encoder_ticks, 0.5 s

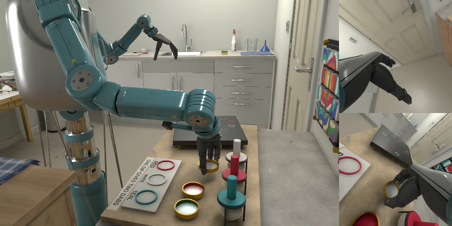R joints 20 43 5 60 75 -79 -81, 432 -487 60, 0 -1 -100, 62 79 -1, 51, tips 15 11 125, 21 77 125, 4 76 125. L joints 23 43 -2 123 40 -97 23, 455 338 268, 0 0 -100, -100 0 0, 96, tips 15 12 123, 21 -106 124, 4 -106 125. Torso joints 396. Base. Camera 223 -1107 432, 16 94 -32, 98 -18 -4
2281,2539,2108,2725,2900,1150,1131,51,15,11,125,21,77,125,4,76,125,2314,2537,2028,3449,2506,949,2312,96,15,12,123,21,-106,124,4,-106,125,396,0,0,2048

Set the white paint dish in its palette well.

1854,2486,2376,3127,2874,1266,1417,36,16,25,123,21,68,124,4,70,124,2312,2537,2028,3449,2505,951,2312,96,15,12,123,21,-106,124,4,-106,125,396,0,0,2048
